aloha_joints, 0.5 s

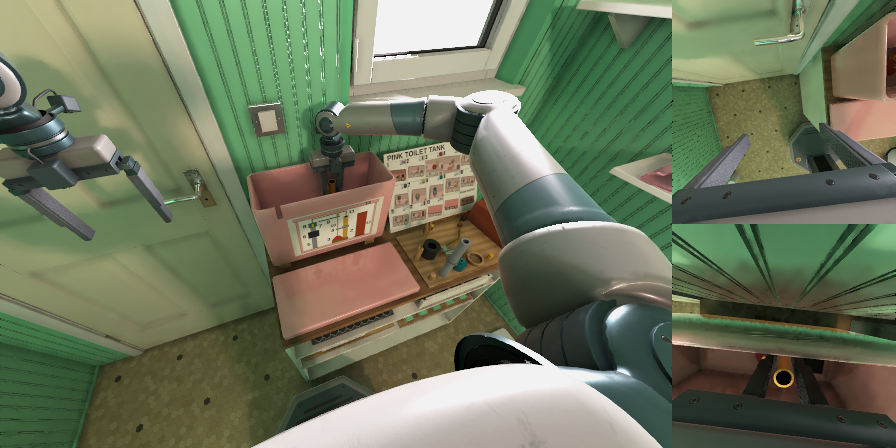R joints 93 34 -101 84 -87 80 -128, 692 -217 957, 1 0 -100, -4 -100 0, 36. L joints 105 49 -89 110 -77 98 -118, 554 263 1135, 0 0 -100, 0 -100 0, 128. Torso joints 746. Base. Head -20 48. Camera 131 -26 1469, 63 -23 -75, -34 -94 0
[1.831, 0.856, -1.550, 1.923, -1.336, 1.713, -2.055, 1.00, 1.617, 0.588, -1.765, 1.463, -1.524, 1.397, -2.228, 0.28, 0.746, 0.000, 0.000, 0.000, -0.348, 0.838]

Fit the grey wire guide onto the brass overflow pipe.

[1.831, 0.856, -1.551, 1.922, -1.336, 1.713, -2.056, 1.00, 1.606, 0.585, -1.768, 1.459, -1.531, 1.387, -2.228, 0.21, 0.746, 0.000, 0.000, 0.000, -0.347, 0.838]
